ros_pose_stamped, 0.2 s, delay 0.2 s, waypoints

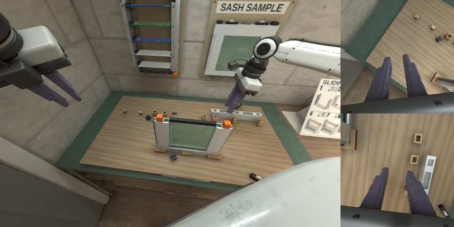R 431 -437 182, 5 10 -99, 88 -48 -1, 35. L 480 131 363, 43 0 -90, 22 -97 11, 23. Base. Head -21 46. Camera 145 -29 567, 65 -25 -72, -36 -93 0
right_pose: {position: {x: 0.4313, y: -0.4370, z: 0.1821}, orientation: {x: -0.858, y: -0.510, z: -0.047, w: 0.033}}
right_gripper: {position: 0.0350}
left_pose: {position: {x: 0.4801, y: 0.1311, z: 0.3626}, orientation: {x: 0.968, y: 0.119, z: 0.221, w: 0.028}}
left_gripper: {position: 0.0227}
base: {forward: 0.0000, left: 0.0000, turn_left: 0.000}
head: {pan: -0.370, tilt: 0.800}

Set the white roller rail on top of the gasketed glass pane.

right_pose: {position: {x: 0.4587, y: -0.5332, z: 0.1264}, orientation: {x: -0.859, y: -0.511, z: -0.030, w: 0.016}}
left_pose: {position: {x: 0.4802, y: 0.1305, z: 0.3624}, orientation: {x: 0.968, y: 0.118, z: 0.221, w: 0.026}}
head: {pan: -0.368, tilt: 0.800}
